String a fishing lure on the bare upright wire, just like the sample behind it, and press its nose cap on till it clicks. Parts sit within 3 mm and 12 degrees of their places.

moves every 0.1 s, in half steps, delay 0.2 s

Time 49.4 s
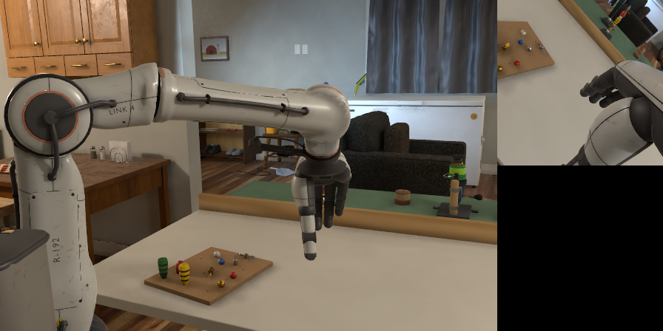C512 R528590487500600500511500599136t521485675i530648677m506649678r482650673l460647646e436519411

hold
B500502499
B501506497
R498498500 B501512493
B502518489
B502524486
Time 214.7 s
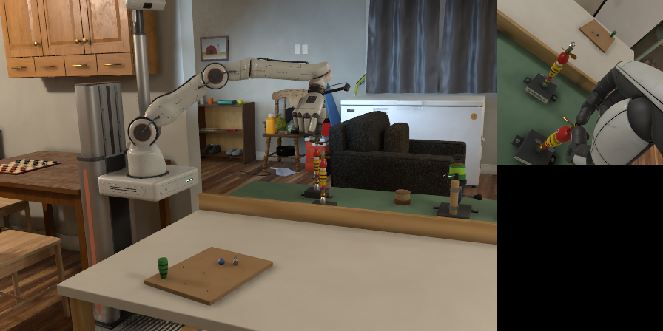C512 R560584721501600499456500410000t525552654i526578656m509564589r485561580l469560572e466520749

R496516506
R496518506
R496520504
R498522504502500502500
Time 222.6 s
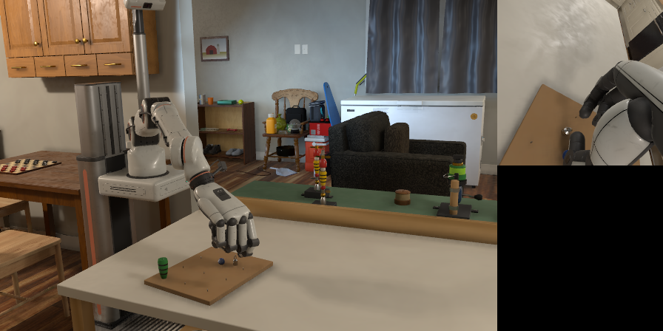C512 R486626551500600500574500433012t524543654i524591657m509562605r486558594l470555585e423545665

R506526512500504500500t500501500i500498499r500500499
R504528510t500502500i500497499m500500496r500500496l501501497
R500518504t500499500i500499500m500500501r500499500l501500500
R500508502t500501499i500497499m500500499r500500499l500500499
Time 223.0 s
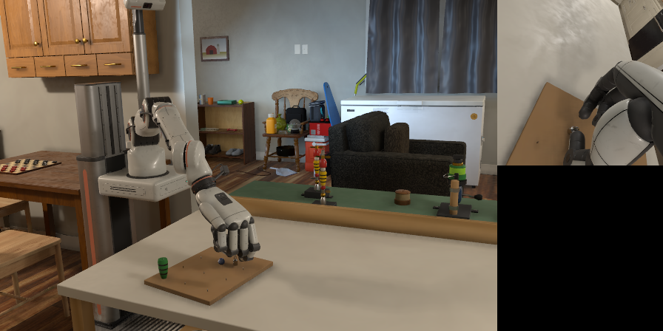C512 R487630552500600501573501432010t524544655i525590656m509562605r486558593l470555584e423545665

Rt500501500i500499500m500500503r500500502l500500502
Rm500500501
Rt500502500i500498500m500500497r500500497l501501498
Rt500501500i500499500m500501500r500500501l501500500
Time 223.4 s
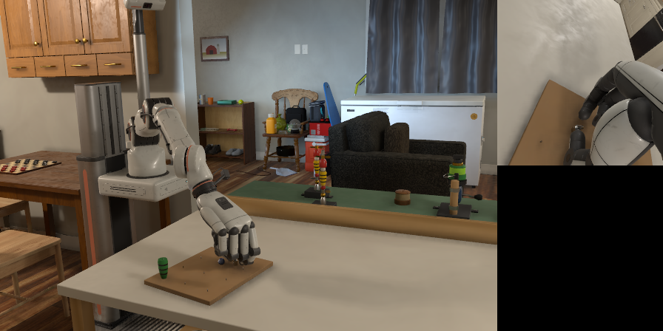C512 R487632552500600501573500432009t524545654i525588656m509561604r486557593l470556584e423546665

Rt500501500i500498500m500500501
R498496504t500504500i501496500l500499502
hold
R498496502t500504500i501495500
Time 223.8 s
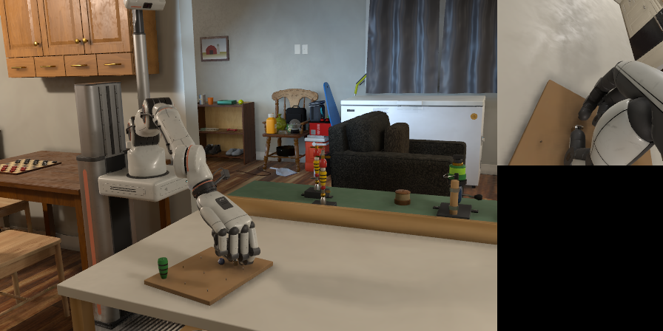C512 R487632552500600501573500432007t525546654i525587656m509561604r486557594l470556584e424546665

Rt500503500i500496500
Rt500503500i500496500
Rt500503500i500495500
Rt500503500
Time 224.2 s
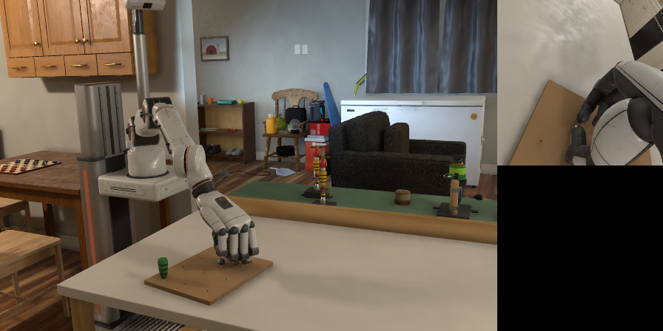C512 R487632552500600500573500432000t525550654i526582656m509561605r486557594l470555585e423545665

Rt500499500i501495500
Rt500501499i500499499r500500499l500500499
Rt500502498i500498498m500500496r500500496l501501497
Rl501501496
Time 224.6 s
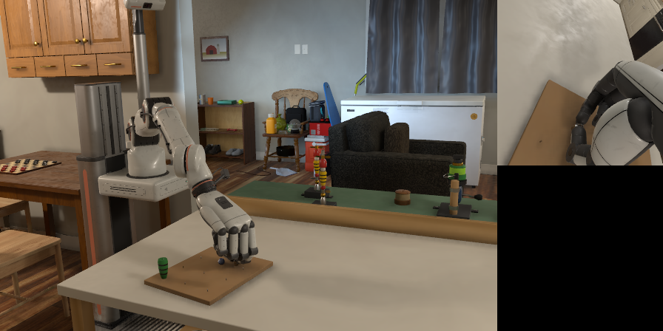C512 R487632552500600500573500432000t524551655i526578657m509561605r486557594l470555585e423545665

Rt500504499i500497499m500500495r500500496l501501496
Rm500500495r500500496l500500496
Rt501504499r500500496l500500497
Rm500500496r500501496l500501497
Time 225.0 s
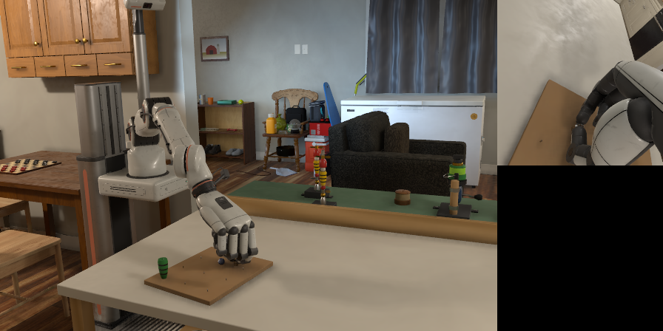C512 R487632552500600500573500432000t524552654i526578656m509561600r486557589l470556580e423545665

hold
Rm500501497r499502498l500501498
hold
R500496502
hold
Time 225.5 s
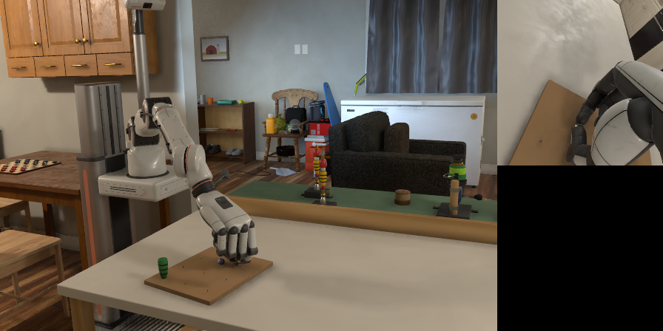C512 R487632552500600500573500432000t524552655i526578657m509562595r486558585l470557577e423545665

hold
R498494504
hold
R500490502
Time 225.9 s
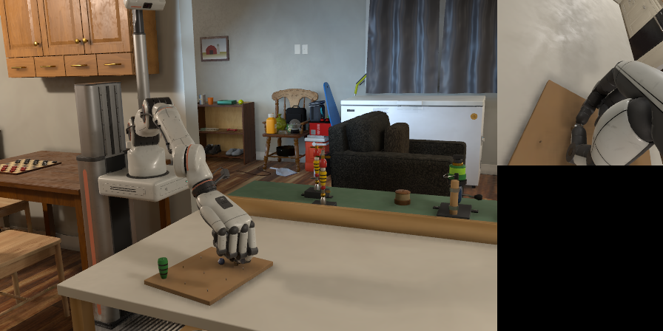C512 R487631552500600501573500432000t524552655i526578657m509563594r486559584l469558576e423545665

R500486502
R500480502
R498476502
R498482502
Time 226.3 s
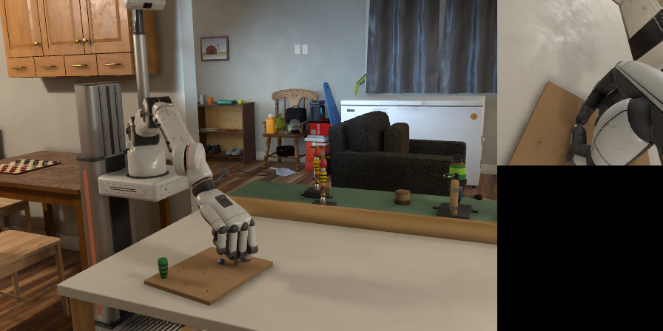C512 R487630552500600500573500432000t524552655i526578657m509563594r486559584l469558576e423545665

hold
R500498504
hold
R500494504
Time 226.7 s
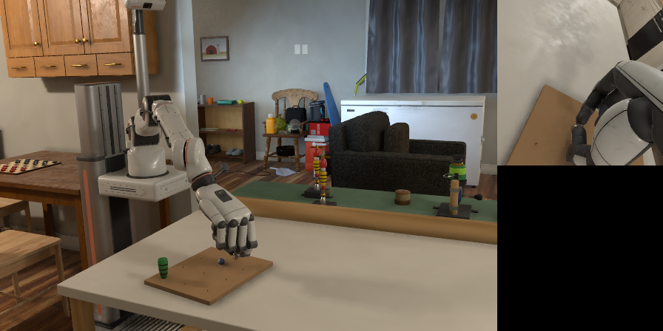C512 R487627552500600500573500432000t524552655i526578657m509563594r486559584l469558576e423544666

R504478514
R510460528500502500500
R518438546498508500500
R522428562500512500500
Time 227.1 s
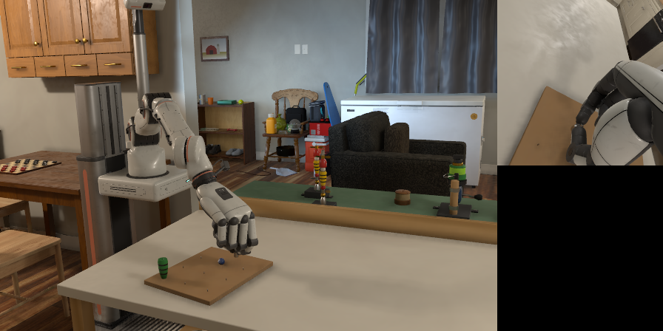C512 R487626553500600501573500432000t524552655i526578657m509563594r486559584l469558576e423542666

R528426576500516500500
R532430584500518502500
R534436588500520502500
R534442588502522502500
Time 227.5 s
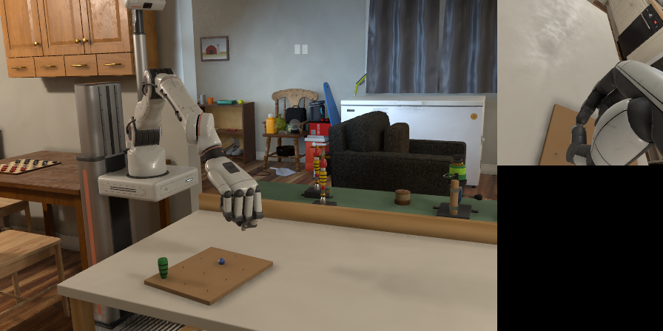C512 R493611567501600500566499425000t524552655i526578657m509563594r486559584l469558576e424522677

R534448592502522502500
R536450594502522502500
R538452596502524502500
R538456598502526504500
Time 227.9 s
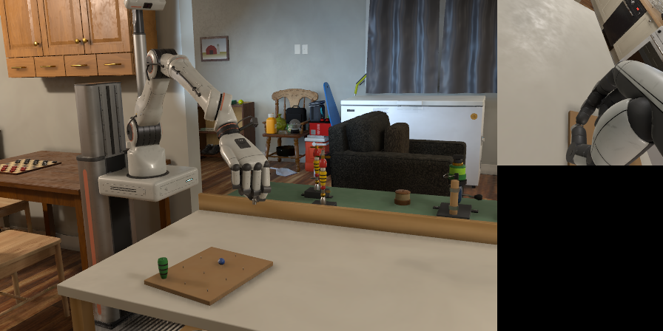C512 R500600584501600500554499416000t524552655i526578657m509563594r486559584l469558576e425506693

R538462598500526504500
R538464598500526502500
R540466600502526502500
R540470598502526502500
